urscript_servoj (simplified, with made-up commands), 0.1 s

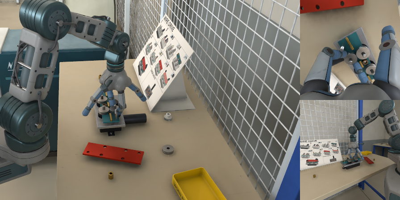R joints 57 -77 16 110 0 54 -66, 489 -16 83, 0 0 -100, 8 100 0, 34, tips 0 -26 157, 114 0 146, 0 27 157, -115 0 146. Torso joints 578. Base. Camera 24 -908 773, 48 69 -54, 84 -54 6
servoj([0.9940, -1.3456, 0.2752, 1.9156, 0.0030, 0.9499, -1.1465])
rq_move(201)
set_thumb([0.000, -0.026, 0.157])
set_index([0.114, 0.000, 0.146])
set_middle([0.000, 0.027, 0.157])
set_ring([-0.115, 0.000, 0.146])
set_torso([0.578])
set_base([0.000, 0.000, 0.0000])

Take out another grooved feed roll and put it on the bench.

servoj([0.9926, -1.3453, 0.2706, 1.9140, 0.0048, 0.9564, -1.1468])
rq_move(225)
set_thumb([0.000, -0.016, 0.153])
set_index([0.107, 0.000, 0.151])
set_middle([0.000, 0.011, 0.151])
set_ring([-0.108, 0.000, 0.151])
set_base([0.000, 0.000, 0.0001])
